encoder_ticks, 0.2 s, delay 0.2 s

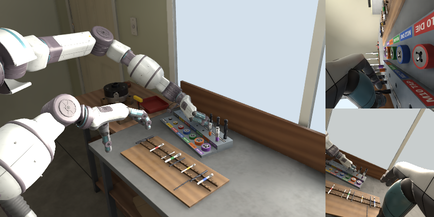R joints 93 34 -73 126 -134 53 -134, 578 162 282, 12 38 -92, 58 72 37, 119, tips 21 -14 152, 30 130 154, 6 130 154. L joints 84 85 -97 80 35 32 -17, 696 706 70, 83 25 -49, -37 91 -17, 5, tips 21 -40 153, 24 -76 154, 9 -53 83. Torso joints 475. Base. Camera 1068 -556 790, -40 81 -44, 91 42 -5
3103,2430,1213,3483,527,2647,523,119,21,-14,152,30,130,154,6,130,154,3004,3016,943,2954,2442,2408,1860,5,21,-40,153,24,-76,154,9,-53,83,475,0,0,2048

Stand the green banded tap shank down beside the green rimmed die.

3103,2430,1213,3480,528,2646,521,119,21,-14,152,30,130,154,6,130,155,3011,3066,954,3010,2331,2455,2074,1,21,-41,153,24,-77,155,9,-55,93,475,0,0,2048
